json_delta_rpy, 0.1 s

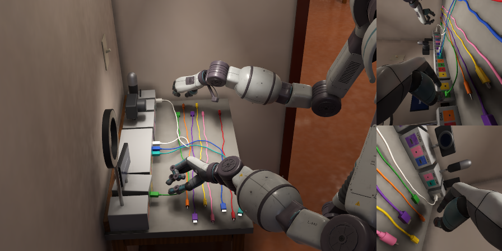R 739 -375 77, 28 -59 -75, 96 25 17, 7, tips 21 39 153, 24 77 155, 9 54 93. L 645 212 76, 78 28 -56, -43 89 -15, 7, tips 21 -39 154, 24 -78 155, 9 -54 93. Base. Camera 327 1274 1084, 19 -80 -57, -98 -21 -4

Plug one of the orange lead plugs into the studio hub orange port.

{"left": {"position": {"x": -4.2, "y": -0.3, "z": 1.6}, "rotation": {"roll": -0.4, "pitch": 0.6, "yaw": 4.0}}}
